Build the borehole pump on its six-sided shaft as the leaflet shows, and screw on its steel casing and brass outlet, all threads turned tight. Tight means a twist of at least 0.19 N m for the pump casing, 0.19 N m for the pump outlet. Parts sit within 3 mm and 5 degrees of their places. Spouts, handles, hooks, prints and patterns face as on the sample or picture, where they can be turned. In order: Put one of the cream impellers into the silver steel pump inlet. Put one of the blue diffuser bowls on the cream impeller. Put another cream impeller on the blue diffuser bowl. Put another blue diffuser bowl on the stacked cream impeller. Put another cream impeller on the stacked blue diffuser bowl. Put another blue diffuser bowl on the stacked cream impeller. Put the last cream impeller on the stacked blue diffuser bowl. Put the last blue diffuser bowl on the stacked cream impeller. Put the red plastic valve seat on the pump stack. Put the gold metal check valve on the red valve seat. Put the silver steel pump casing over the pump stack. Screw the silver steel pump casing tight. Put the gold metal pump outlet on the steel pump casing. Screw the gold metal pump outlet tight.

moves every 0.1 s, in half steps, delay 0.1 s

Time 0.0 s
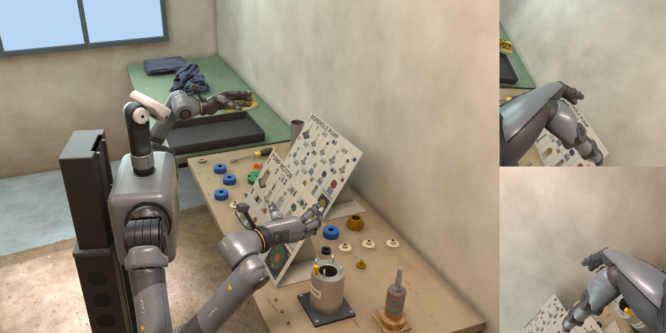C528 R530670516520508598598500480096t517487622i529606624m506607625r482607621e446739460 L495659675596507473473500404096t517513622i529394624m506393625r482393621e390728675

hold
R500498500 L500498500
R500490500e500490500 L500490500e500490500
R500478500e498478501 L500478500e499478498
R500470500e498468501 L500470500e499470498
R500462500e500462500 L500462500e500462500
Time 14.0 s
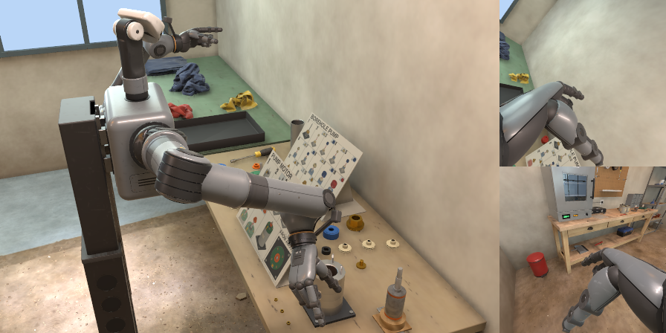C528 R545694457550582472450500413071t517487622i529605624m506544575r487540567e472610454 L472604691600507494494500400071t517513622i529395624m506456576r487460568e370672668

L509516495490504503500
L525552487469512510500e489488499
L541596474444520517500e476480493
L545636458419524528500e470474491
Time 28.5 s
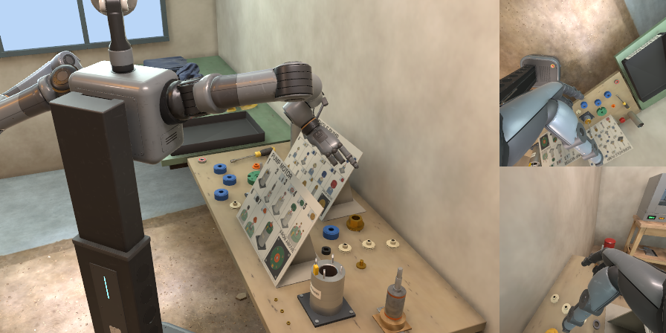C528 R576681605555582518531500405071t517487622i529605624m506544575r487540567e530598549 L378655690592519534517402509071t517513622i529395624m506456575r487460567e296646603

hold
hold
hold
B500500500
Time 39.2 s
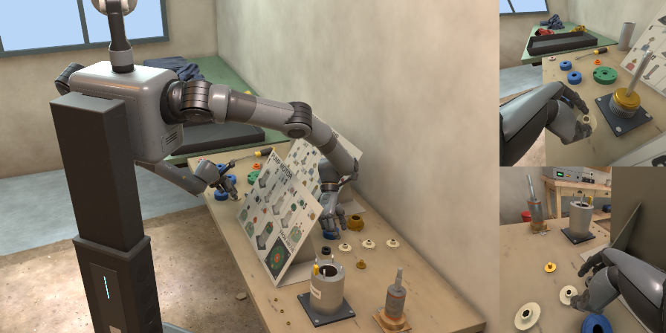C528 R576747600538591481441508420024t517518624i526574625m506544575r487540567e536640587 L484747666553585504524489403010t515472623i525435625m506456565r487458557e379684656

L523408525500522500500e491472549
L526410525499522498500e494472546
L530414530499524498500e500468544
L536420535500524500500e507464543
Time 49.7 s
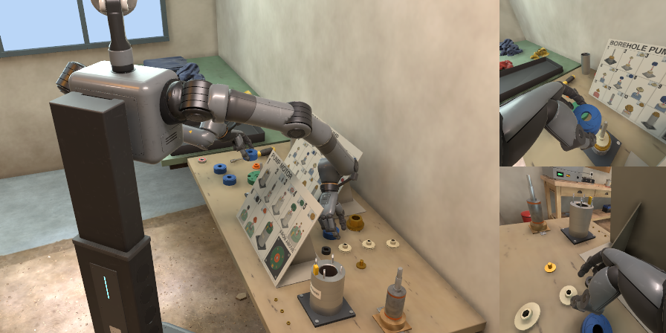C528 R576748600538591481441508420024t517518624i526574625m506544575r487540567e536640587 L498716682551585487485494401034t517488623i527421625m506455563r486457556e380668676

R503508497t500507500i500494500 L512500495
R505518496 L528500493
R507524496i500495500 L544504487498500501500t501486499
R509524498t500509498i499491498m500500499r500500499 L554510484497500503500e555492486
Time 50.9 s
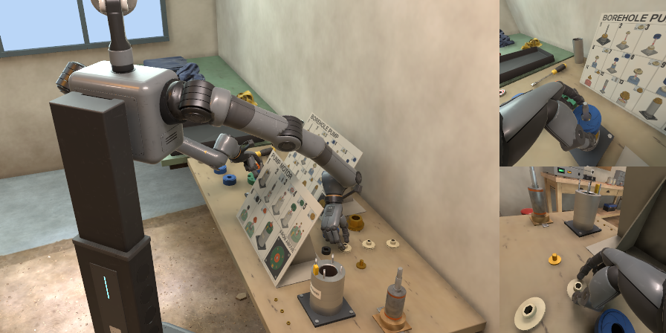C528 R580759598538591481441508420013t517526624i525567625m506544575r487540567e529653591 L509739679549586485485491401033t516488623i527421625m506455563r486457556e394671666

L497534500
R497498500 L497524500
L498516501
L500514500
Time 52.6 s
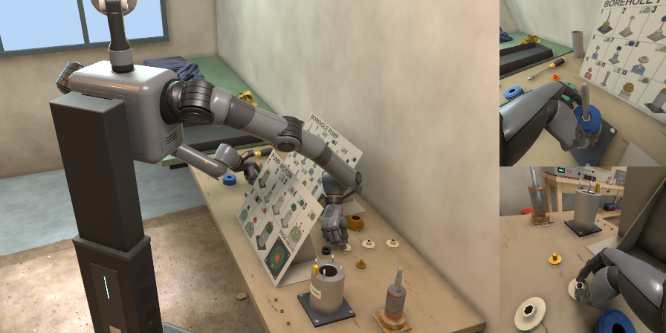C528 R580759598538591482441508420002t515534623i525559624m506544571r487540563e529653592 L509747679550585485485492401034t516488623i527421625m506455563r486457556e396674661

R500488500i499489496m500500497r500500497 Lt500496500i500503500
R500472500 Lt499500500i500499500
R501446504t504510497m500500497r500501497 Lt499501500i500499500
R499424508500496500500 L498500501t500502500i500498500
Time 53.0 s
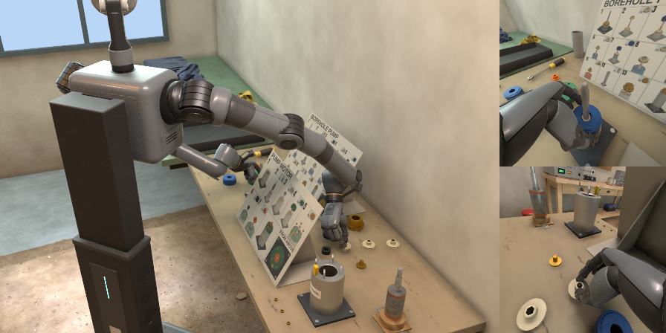C528 R580754598538591482441509420002t515534623i525559625m506544567r487540559e533646589 L509747679550585485485492401036t516489623i527419625m506455563r486457556e396674661

R497408518498492501500 L493488504t500502500i500498500
R495400525498490501500m500501498r500501499 L484472506t500505500i500495500m500500502r500501502
R496396529500488500500 L471458506t501508500i501491500m500501505r500501505
R496396529500488500500 L455452506m500502507r500501505e445492540
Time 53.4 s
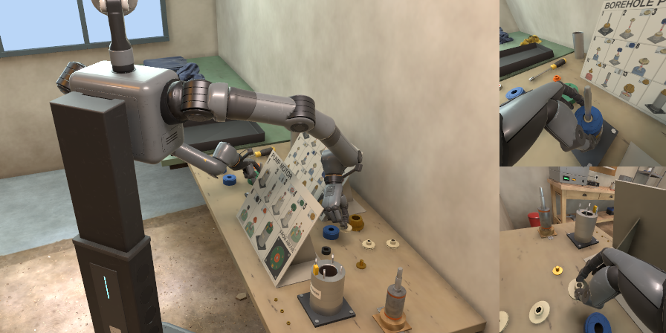C528 R580737602539591484446508416002t516533623i525559625m506544565r487542557e538632584 L507744679550586485485492401040t516492623i527416625m506455564r486457556e394674663

R496396527498488501500 L435460499503500500500m500501507r500501505e428496538
R496396527498488501500 L417472493504498499500m500500506r500501505e415502529
R497396528500486500500 L406480489504498499500r500501505e408502521
R496398529500486500500 L405482488504500499500e408498514
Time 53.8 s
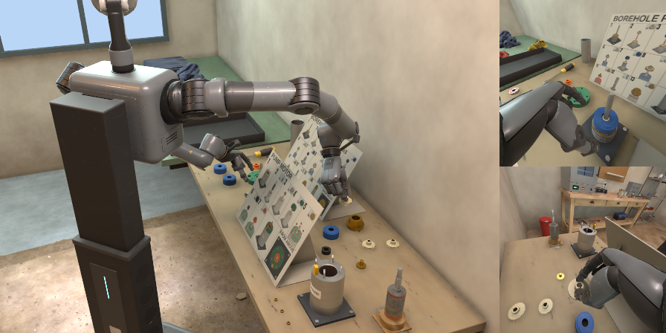C528 R579713608540591488454508411002t516533623i525559625m506545564r487542557e539617578 L494736679550586487486493401049t517499623i528409625m506457573r487459563e378673671

R494400528498488501500 L403484486504500499500m500500501e408494508
R491402530498488501500 L403486486504498499500e410490504
R474410537500486500500 L409488487506498501500e418488500
R449426542499484498500 L420488488504500499500e425486497
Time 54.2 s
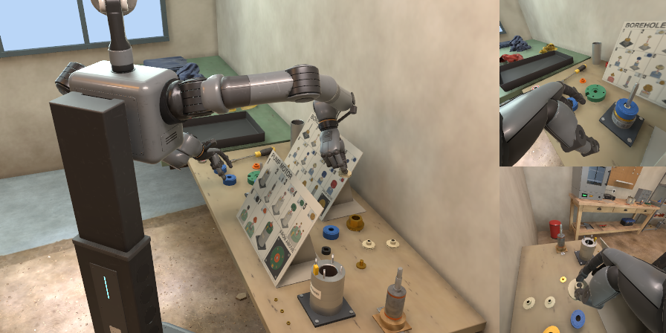C528 R577688615541591493465508407002t516533623i525559625m506545564r487542557e538605572 L470731676551586492488498401049t517499623i528409625m506457575r487459566e354671673

R427454544499484498500 L440492493503500500500e445486496
R410484545500484500500 L461496496e466490497
R405502545498486501500 L482498497e483496498
R403512543498488501500 L496500498500500500500e494500499
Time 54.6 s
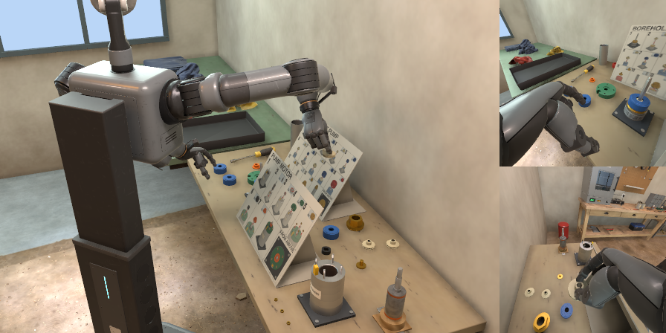C528 R562680624543590498476509403002t516533623i525559625m506545564r487542557e537603573 L459729675551586494488500401049t517499623i528409625m506457575r487459566e346669672

R403514543501488502500
R402512542501486502500
R401512540498486501500
R401512540498488501500e495514566
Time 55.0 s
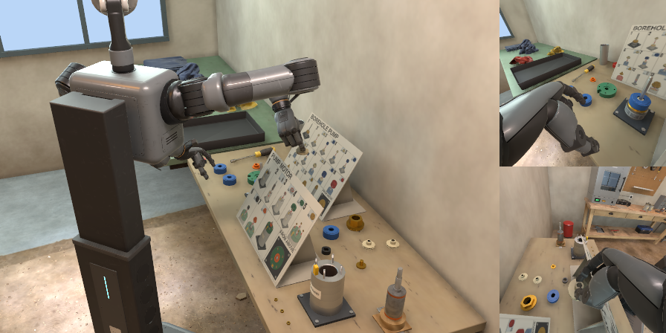C528 R541682633543590502486508401002t516533623i525559625m506545564r487542557e538605582 L458730675551586494488500401049t517499623i528409625m506457575r487459566e345669672

R402512542501488502500e489510571
R402512542501486502500e484514575
R406516543501486502500t504510497r500501500e476508582
R410524548501486502500e467510589 L500500500
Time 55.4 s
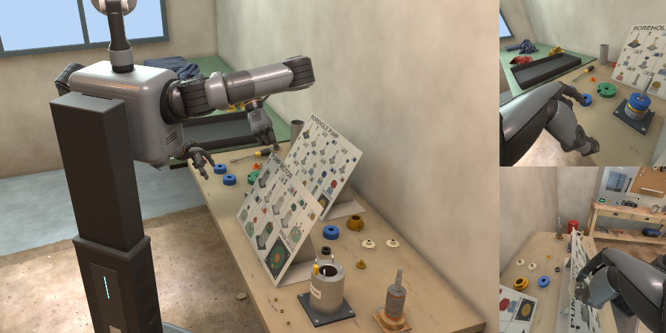C528 R516685644542591506498508400002t516533623i525559625m506545564r486542557e534608603 L458729675551586494488500401049t517499623i528409625m506457575r487459566e345669672

R426538558500486500500
R445554566500484500500
R471568568501484502500
R490576570501486502500
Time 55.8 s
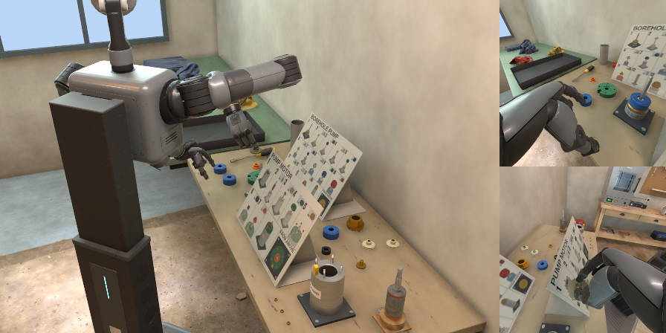C528 R502693655542590510508508401003t517533623i525559625m506545564r486543557e527613617 L458730675551586494488500401049t517499623i528409625m506457575r487459566e345669672

R501576567501486502500
R503570560501486502500
R503552544500490500500
R504530527502494499500
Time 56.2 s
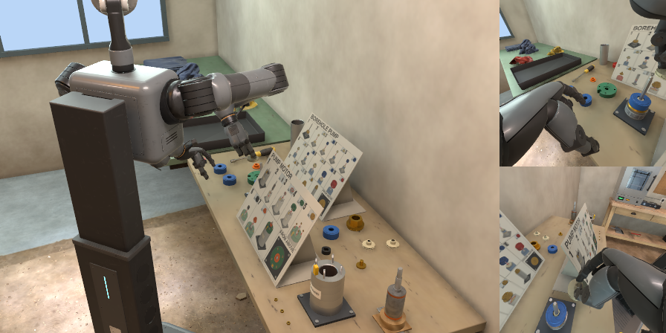C528 R501711671539591514518507402003t517533623i525559625m506545564r486543557e516625630 L458730675551586494488500401049t517499623i528409625m506457575r487459566e345669672

R503514513
R503506503501498502500
R503502500
hold
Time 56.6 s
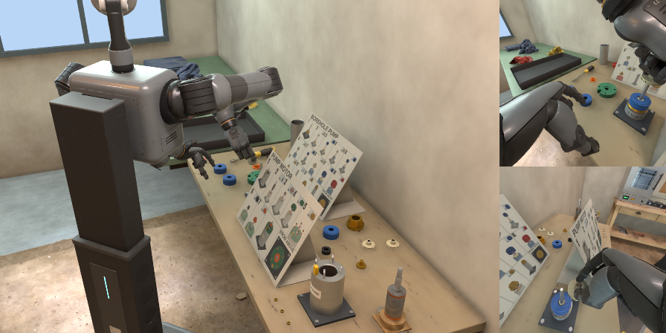C528 R501714674539591515520508402003t517533623i525559625m506545564r486543557e515627631 L458730675551586493488500401049t517499623i528409625m506457575r487459566e345669672

hold
hold
R514498507500506500500
R527498514500510500500
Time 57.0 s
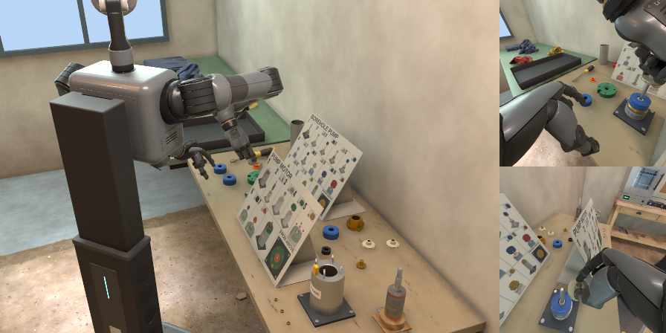C528 R501714674539591515520508402003t517533623i525559625m506545564r486543557e515627631 L458730675551586493488500401049t517499623i528409625m506457575r487459566e345669672

R535502520500514500500
R535506520499516498500
R523514512
R507518502
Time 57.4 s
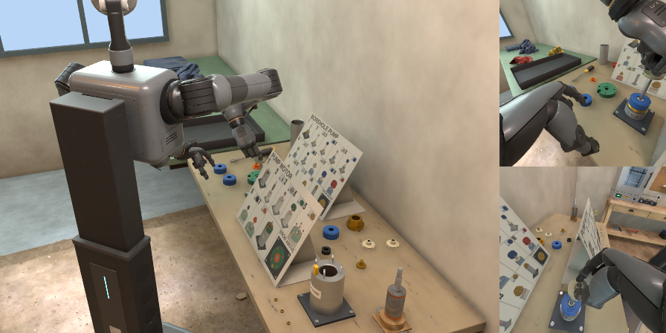C528 R509715678541591510510507401003t517533623i525559625m506545564r486543557e513629632 L458730675551586494488500401049t517499623i528409625m506457575r487459566e345669672

R500518500502500499500
R500518500
R500520500
R499522498
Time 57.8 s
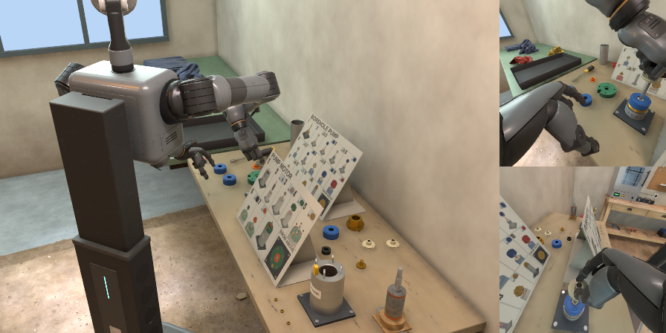C528 R509718679541590511509507401003t517533623i525559625m506545564r486543557e513631632 L458729675551586494488500401049t517499623i528409625m506457575r487459566e345669672

R499530498
R500542500
R500552500
R502558499
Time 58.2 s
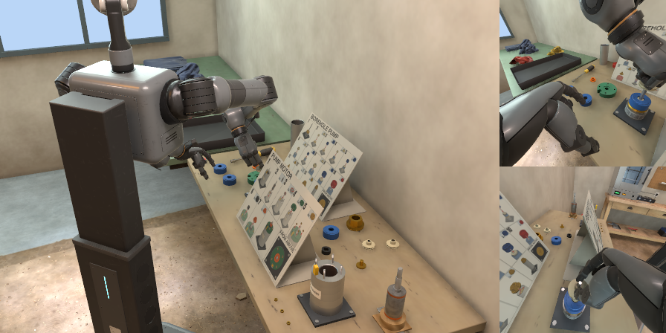C528 R509725679541590511509507401003t517533623i525559625m506545564r486543557e510635633 L458730675551586494488500401049t517499623i528409625m506457575r487459566e345669672

R502546499
R502532499
R500520500
R500514500
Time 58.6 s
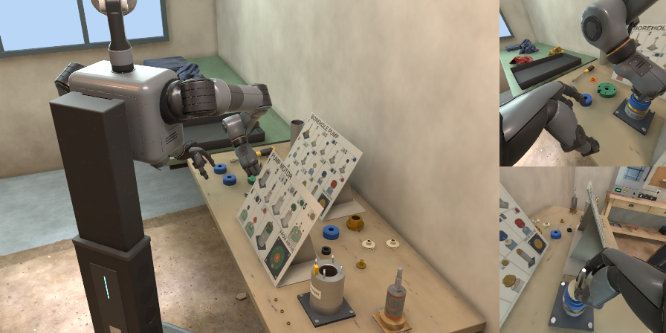C528 R509736679541590511509507401003t517533623i525559625m506545564r486543557e506642634 L458730675551586493488500401049t517499623i528409625m506457575r487459566e345669672

R502508499
hold
hold
hold
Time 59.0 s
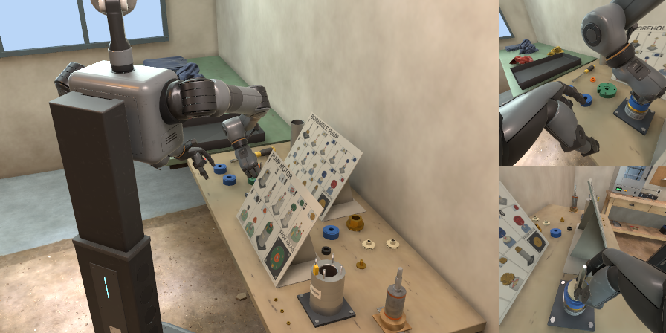C528 R509737678541590511509508401003t517533623i525559624m506545564r486543557e505643634 L458729675551586494488500401049t517499623i528409625m506457575r487459566e345669672

R500500500
hold
hold
hold
R500500500
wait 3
R500502500t502508498i499492497 L502506512500496500500t500502500i500497500
R503504500t501502499i500498499 L504514527499494498500t500504500i500496500
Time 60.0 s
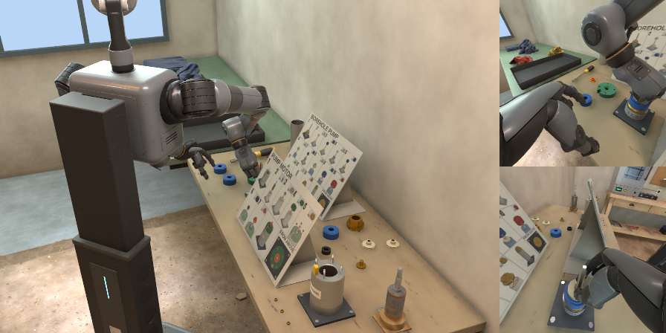C528 R509737678541590511509508401003t517533623i525559624m506545564r486543557e505643634 L458730675551586494488500401050t517499623i528409625m506457575r487459566e345669672

Rt500499500i500501500 L508526545497490497500
R500500500t500499500i500501500 L511534561497486497500e518506500
R494486499t500498500i500502500 L514540574497484497500e527506504
R487470497t500498500i500502500 L516542580497484497500e530508501
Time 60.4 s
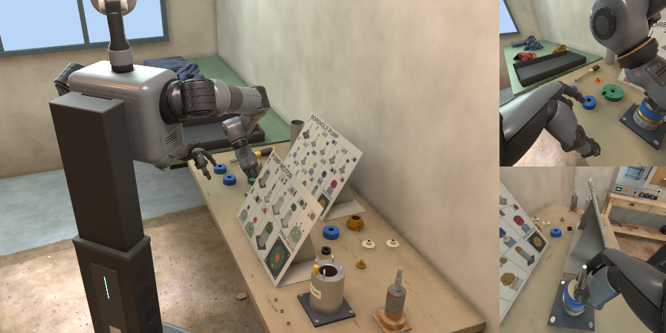C528 R509737678541590511509508401006t517531623i525561625m506545564r486543557e506642634 L460736687553585497497498400055t517503623i528405625m506457575r487459566e349671672

R481448495t500494500i500507500m500499502r500499502 L514542579495482497500e533510499
R476428496t500489500i501512500m500500506r500498506 L514540579495482497500e537512498
R481412502500502500500m500500506r500497507 L513538572497484497500e539512497
R486402509499504498500m500500506r500499506 L512534565497486497500e539508497
